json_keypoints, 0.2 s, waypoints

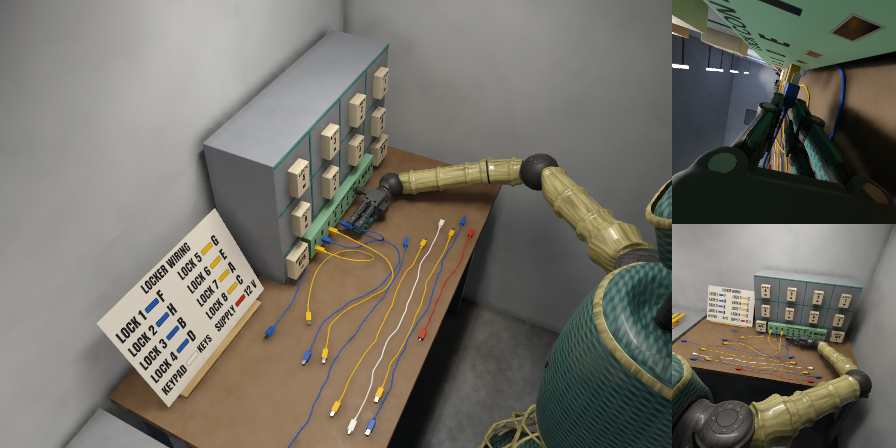R 854 -259 53, 6 100 -1, 0 -1 -100, 14. Base. Camera 295 818 1265, 36 -61 -71, -86 -51 0
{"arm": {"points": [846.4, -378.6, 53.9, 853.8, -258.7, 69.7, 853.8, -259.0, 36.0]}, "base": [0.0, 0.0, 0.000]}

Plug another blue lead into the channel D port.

{"arm": {"points": [846.2, -378.9, 53.9, 853.6, -259.1, 62.8, 853.6, -259.3, 42.7]}}
